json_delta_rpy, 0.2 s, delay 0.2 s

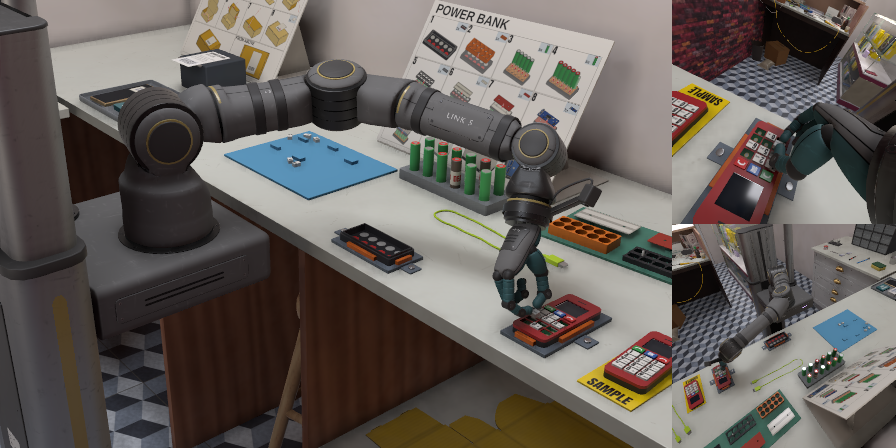R 327 -473 28, 10 -42 -90, -99 6 -14, 0, tips 15 29 91, 15 47 92, 6 36 58. Base. Camera -500 -1088 640, 57 70 -44, 78 -63 0

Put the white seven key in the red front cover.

{"arm": {"position": {"x": 0.0, "y": -0.1, "z": -2.8}, "rotation": {"roll": 0.0, "pitch": 0.0, "yaw": 1.5}}}
